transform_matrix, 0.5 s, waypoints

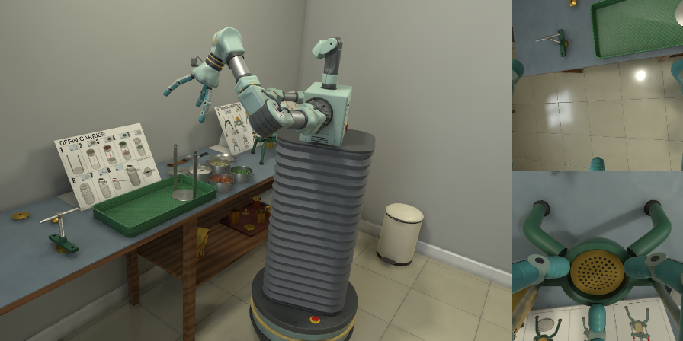R 374 -451 896, 0 0 -100, 85 52 0, 56, tips 0 -37 139, 31 18 140, -31 18 140. L 423 500 1261, 47 14 -87, 3 -99 -14, 142, tips 0 82 147, 71 -41 147, -71 -41 147. Base. Camera -127 1678 1564, 23 -90 -38, -96 -28 7
right matrix: -0.524 0.852 0.003 0.374 0.852 0.524 -0.001 -0.451 -0.002 0.002 -1.000 0.896; gripper: 0.056; thumb: 0.000 -0.037 0.139; index: 0.031 0.018 0.140; middle: -0.031 0.018 0.140
left matrix: 0.882 0.026 0.470 0.423 -0.043 -0.990 0.136 0.500 0.469 -0.140 -0.872 1.261; gripper: 0.142; thumb: 0.000 0.082 0.147; index: 0.071 -0.041 0.147; middle: -0.071 -0.041 0.147
base: 0.000 0.000 0.000

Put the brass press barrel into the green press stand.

right matrix: -0.525 0.851 -0.001 0.374 0.851 0.525 -0.001 -0.451 0.000 -0.001 -1.000 1.025; gripper: 0.061; thumb: 0.000 -0.038 0.141; index: 0.033 0.019 0.140; middle: -0.033 0.019 0.140
left matrix: 0.882 0.026 0.470 0.423 -0.043 -0.990 0.137 0.499 0.469 -0.141 -0.872 1.261
